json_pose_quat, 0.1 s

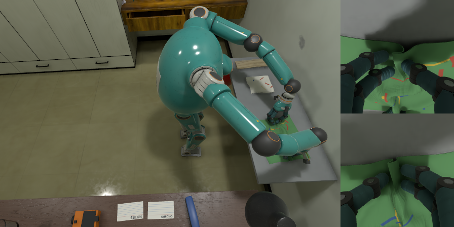R 456 -448 847, -2 0 -100, -100 -4 2, 15, tips 0 -20 146, 12 13 146, -12 12 147. L 445 -246 850, -7 -31 -95, 100 3 -8, 12, tips 0 14 146, 12 -19 147, -12 -10 147. Base. Camera -124 -782 1840, -3 53 -85, 100 -2 -5
{"right": {"position": [0.456, -0.448, 0.847], "rotation": [0.006, 0.720, -0.694, -0.005], "gripper": 0.015, "thumb": [0.000, -0.020, 0.146], "index": [0.012, 0.013, 0.146], "middle": [-0.012, 0.012, 0.147]}, "left": {"position": [0.445, -0.246, 0.850], "rotation": [0.085, 0.684, 0.711, -0.138], "gripper": 0.012, "thumb": [0.000, 0.014, 0.146], "index": [0.012, -0.019, 0.147], "middle": [-0.012, -0.010, 0.147]}, "base": [0.000, 0.000, 0.000]}

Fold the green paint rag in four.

{"right": {"position": [0.454, -0.448, 0.842], "rotation": [0.010, 0.720, -0.694, -0.009], "gripper": 0.005, "thumb": [0.000, -0.014, 0.146], "index": [0.012, 0.008, 0.146], "middle": [-0.012, 0.007, 0.147]}, "left": {"position": [0.447, -0.246, 0.846], "rotation": [0.087, 0.685, 0.710, -0.136], "gripper": 0.001, "thumb": [0.000, 0.008, 0.146], "index": [0.012, -0.013, 0.146], "middle": [-0.012, -0.005, 0.147]}}
